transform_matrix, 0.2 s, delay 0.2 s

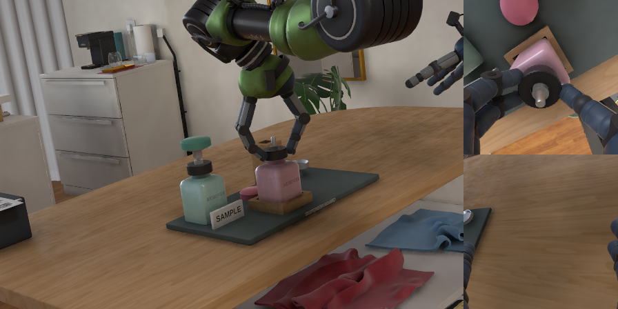R 546 -294 132, 72 42 -55, 35 -91 -24, 126, tips 0 -75 146, 12 74 147, -12 74 147. L 514 130 111, 0 0 -100, -49 -87 0, 32, tips 0 26 145, 12 -25 146, -12 -23 146. Base. Camera -446 903 407, 79 -56 -23, -60 -79 -14
right matrix: 0.596 0.353 0.721 0.546 0.021 -0.905 0.425 -0.294 0.803 -0.238 -0.547 0.132; gripper: 0.126; thumb: 0.000 -0.075 0.146; index: 0.012 0.074 0.147; middle: -0.012 0.074 0.147
left matrix: 0.870 -0.493 -0.002 0.514 -0.493 -0.870 0.005 0.130 -0.004 -0.003 -1.000 0.111; gripper: 0.032; thumb: 0.000 0.026 0.145; index: 0.012 -0.025 0.146; middle: -0.012 -0.023 0.146
base: 0.000 0.000 0.000

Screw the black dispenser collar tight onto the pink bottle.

right matrix: 0.597 0.352 0.721 0.545 0.022 -0.905 0.424 -0.294 0.802 -0.237 -0.548 0.132
left matrix: 0.922 -0.387 -0.004 0.514 -0.387 -0.922 0.005 0.131 -0.006 -0.003 -1.000 0.111; gripper: 0.030; thumb: 0.000 0.027 0.145; index: 0.012 -0.026 0.146; middle: -0.012 -0.024 0.146
